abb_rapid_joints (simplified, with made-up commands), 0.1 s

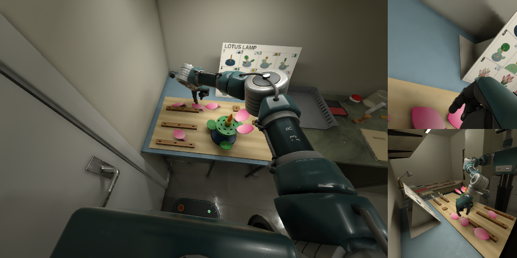R joints 86 0 -109 56 64 -78 89, 661 39 77, -15 -8 -99, 88 -47 -9, 17, tips 15 24 124, 15 70 126, 6 43 74, -10 40 66, -22 39 59. Torso joints 732. Base. Head 7 58. Camera 124 7 619, 53 6 -85, 11 -99 0
MoveAbsJ [85.6,0.2,-108.8,55.9,63.7,-78.0,89.5], v10, fine, tool0;
g_MoveTo 17.4;
Set_thumb [14.9,24.1,124.5];
Set_index [14.9,69.8,125.9];
Set_middle [6.1,43.3,74.1];
Set_ring [-9.6,40.5,65.7];
Set_little [-21.6,39.3,59.4];
Set_torso [731.8];
Set_base [0.0,0.0,0.0];
Set_head [6.5,57.7];

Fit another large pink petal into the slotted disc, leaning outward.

MoveAbsJ [85.5,0.8,-109.0,56.9,63.4,-78.0,90.0], v40, fine, tool0;
g_MoveTo 17.1;
Set_thumb [14.8,23.4,124.5];
Set_index [14.7,69.2,125.9];
Set_middle [5.7,43.5,73.7];
Set_ring [-9.7,40.5,65.8];
Set_little [-21.4,39.9,58.8];
Set_base [0.1,0.0,0.0];
